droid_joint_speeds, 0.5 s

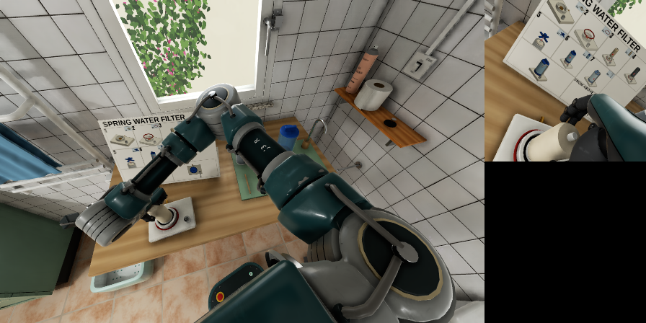R joints 89 2 -109 107 55 -98 133, 439 109 136, 0 0 -100, 91 -42 0, 56, tips 15 11 125, 24 82 125, 6 82 125, -10 41 65, -21 39 59. Torso joints 805. Base. Head -31 53. Camera 117 -39 658, 51 -31 -80, -51 -86 0

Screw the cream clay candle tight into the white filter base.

[0.33, 0.50, -0.37, 0.27, -0.37, 1.65, -1.67, 0.41, 0.000, 0.000, 0.000, 0.000, 0.000, 0.000, 0.000, 0.000, 0.000, 0.000, 0.000, 0.000, 0.000, 0.000, 0.000, -0.005, 0.000, 0.000, 0.000, 0.00, 0.00]
